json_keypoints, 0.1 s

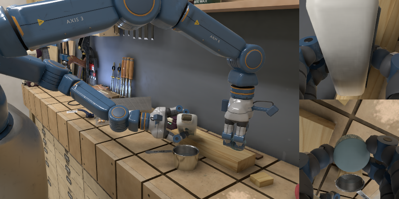R 591 -411 125, 0 0 -100, -96 -27 0, 32, tips 0 -27 115, 15 28 117, -15 27 117. L 606 -201 97, 72 -69 -9, -45 -36 -82, 37, tips 0 29 115, 16 -30 117, -15 -30 117. Camera -39 -761 422, 64 72 -27, 75 -66 0
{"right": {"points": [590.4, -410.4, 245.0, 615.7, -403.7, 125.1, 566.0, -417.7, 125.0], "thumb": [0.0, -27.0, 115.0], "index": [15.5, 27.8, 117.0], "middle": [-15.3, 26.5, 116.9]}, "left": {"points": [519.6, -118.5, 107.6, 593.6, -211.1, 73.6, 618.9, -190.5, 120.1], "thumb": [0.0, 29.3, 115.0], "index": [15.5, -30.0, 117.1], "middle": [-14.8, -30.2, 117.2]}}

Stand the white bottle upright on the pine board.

{"right": {"points": [590.1, -407.0, 248.5, 608.6, -400.9, 128.7, 573.5, -412.1, 128.3], "thumb": [0.0, -8.8, 105.8], "index": [8.6, 8.7, 107.8], "middle": [-9.3, 8.5, 107.9]}, "left": {"points": [521.0, -119.0, 108.1, 598.0, -209.3, 80.3, 617.1, -193.7, 114.2], "thumb": [0.0, 9.2, 104.9], "index": [15.6, -11.4, 108.5], "middle": [-15.4, -11.3, 109.3]}}
